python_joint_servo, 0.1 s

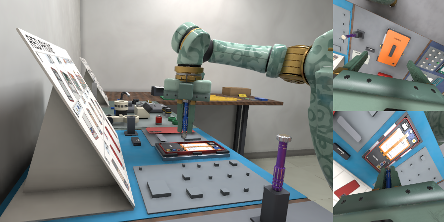R joints 122 51 -100 111 -116 106 151, 526 -237 78, 0 -1 -100, -81 58 -1, 13. L joints 138 44 -95 97 159 -128 101, 535 224 234, 0 0 -100, 0 100 0, 110. Torso joints 142. Base. Camera 807 268 221, -40 -90 -18, -91 40 5
right.servo_j([2.132, 0.894, -1.747, 1.934, -2.029, 1.849, 2.631])
right.gripper.move(0.013)
left.servo_j([2.414, 0.766, -1.657, 1.697, 2.774, -2.241, 1.762])
left.gripper.move(0.110)
torso.move(0.142)
base.move(0.000, 0.000, 0.000)

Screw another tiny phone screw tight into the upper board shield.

right.servo_j([2.116, 0.902, -1.737, 1.936, -2.028, 1.840, 2.674])
right.gripper.move(0.000)
left.servo_j([2.414, 0.765, -1.657, 1.695, 2.775, -2.242, 1.762])
